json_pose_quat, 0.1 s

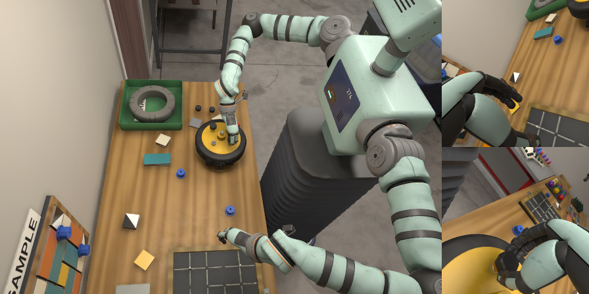R 363 -51 1006, 0 -2 -100, -16 99 -2, 21, tips 12 23 104, 20 58 105, 5 56 105. L 399 376 1103, 0 0 -100, -83 56 1, 47, tips 13 -9 105, 20 -69 106, 6 -69 105. Base. Camera 522 587 1898, -11 -55 -83, -99 6 9
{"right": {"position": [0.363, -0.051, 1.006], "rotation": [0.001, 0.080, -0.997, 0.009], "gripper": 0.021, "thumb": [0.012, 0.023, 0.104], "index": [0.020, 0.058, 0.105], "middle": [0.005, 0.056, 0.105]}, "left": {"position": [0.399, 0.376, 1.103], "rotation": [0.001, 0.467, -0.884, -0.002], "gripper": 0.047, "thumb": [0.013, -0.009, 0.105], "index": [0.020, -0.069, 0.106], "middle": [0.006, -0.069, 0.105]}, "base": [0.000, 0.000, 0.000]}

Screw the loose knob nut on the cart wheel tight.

{"right": {"position": [0.362, -0.050, 1.005], "rotation": [0.001, -0.134, -0.991, 0.006], "gripper": 0.007, "thumb": [0.014, 0.035, 0.101], "index": [0.019, 0.052, 0.104], "middle": [0.005, 0.051, 0.103]}, "left": {"rotation": [0.001, 0.467, -0.884, -0.003], "thumb": [0.013, -0.010, 0.105], "index": [0.020, -0.068, 0.106], "middle": [0.005, -0.068, 0.105]}}
